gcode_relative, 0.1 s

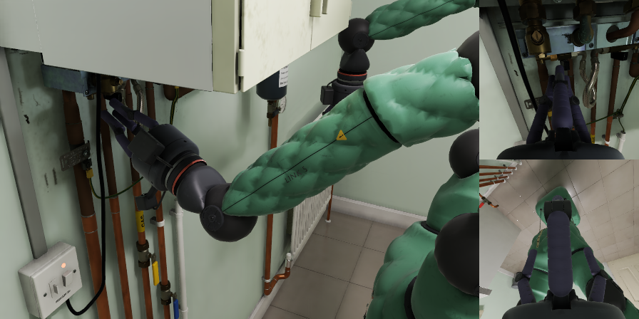R 315 -180 1013, 0 0 -100, 0 -100 0, 102. L 567 305 1200, 91 -22 34, -34 -88 33, 13. Camera 116 807 1439, 39 -81 -44, -90 -44 1

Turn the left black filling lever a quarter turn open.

T1 G91 G1 X0.0 Y-0.1 Z0.0
T2 G91 G1 X0.2 Y-2.7 Z0.0 A0.0 B0.0 C0.0 S12.8
